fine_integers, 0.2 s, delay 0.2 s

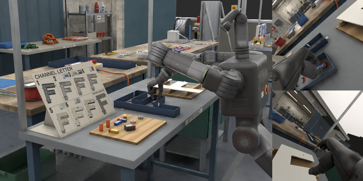R 490 -395 159, 60 -22 -77, 72 -26 64, 86, tips 15 -4 124, 21 98 125, 4 97 125, -12 98 122, -28 98 106. L 518 -78 24, 1 -1 -100, -100 4 -1, 6, tips 16 -30 123, 16 -60 124, 6 -44 66, -10 -42 58, -22 -41 53. Base. Camera -293 1635 566, 46 -85 -25, -88 -48 1
48991,-39536,15871,20660,14473,5240,8625,1503,-381,12417,2100,9764,12532,409,9725,12528,-1241,9801,12163,-2821,9796,10565,51799,-7769,2432,21690,-22667,222,625,1566,-3050,12334,1613,-5961,12449,646,-4388,6564,-1011,-4184,5849,-2151,-4079,5291,0,0,0

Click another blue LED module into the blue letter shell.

48949,-39567,15873,20665,14477,5237,8651,1522,-409,12390,2093,9736,12493,407,9695,12526,-1245,9842,12170,-2819,9781,10572,51686,-3505,7621,21670,-22816,221,600,1507,-3154,12448,1540,-6160,12508,626,-4337,7420,-1010,-4031,6657,-2118,-3920,5946,-2,-4,0
